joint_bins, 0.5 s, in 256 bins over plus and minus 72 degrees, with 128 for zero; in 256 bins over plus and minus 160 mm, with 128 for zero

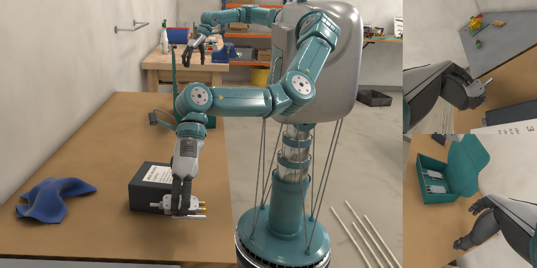R joints 103 72 -100 119 88 -49 3, 457 -251 1028, 0 0 -100, 72 70 0, 83, tips 15 -2 124, 22 96 125, 4 96 125. L joints 42 54 -8 55 11 -79 77, 463 728 928, 13 6 -99, 12 -99 -4, 38, tips 16 -18 124, 21 -70 125, 4 -70 125. Torso joints 332. Base. Camera 415 1293 1331, 0 -92 -40, -100 -1 2

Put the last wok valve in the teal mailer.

128 128 128 128 128 128 128 221 128 128 128 128 128 128 128 128 128 130 130 129 131 128 123 126 60 128 128 128 128 128 128 128 128 128 128 128 128 128
